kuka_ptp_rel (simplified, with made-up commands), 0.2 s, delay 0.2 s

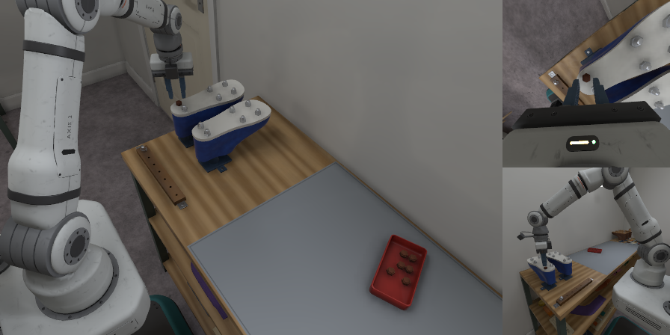R joints -41 30 94 0 55 159, 487 364 179, 1 0 -100, 88 -48 1, 25. Torso joints 441. Base. Camera 148 -484 810, 40 55 -73, 82 -57 2

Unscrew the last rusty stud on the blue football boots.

PTP_REL {A1 0.00, A2 0.50, A3 0.27, A4 0.00, A5 -0.75, A6 0.00}
